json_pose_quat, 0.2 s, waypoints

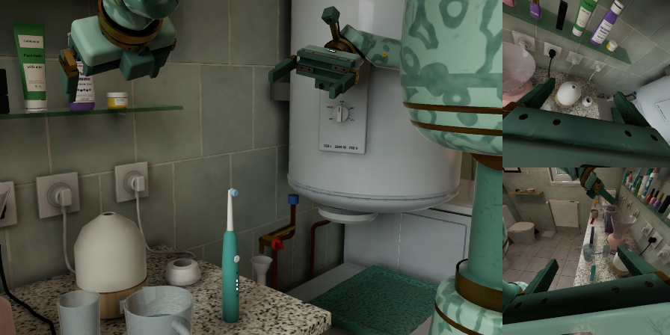R 341 28 393, -12 93 -35, 96 20 22, 110. L 415 357 399, 82 -29 -49, -18 -95 27, 110. Camera -164 693 398, 68 -71 -19, -72 -69 0
{"right": {"position": [0.341, 0.028, 0.393], "rotation": [0.381, -0.467, -0.674, -0.426], "gripper": 0.110}, "left": {"position": [0.415, 0.357, 0.399], "rotation": [0.163, 0.864, -0.015, 0.477], "gripper": 0.110}}

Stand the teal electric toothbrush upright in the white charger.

{"right": {"position": [0.341, 0.028, 0.332], "rotation": [0.382, -0.467, -0.674, -0.426]}, "left": {"position": [0.415, 0.356, 0.338]}}
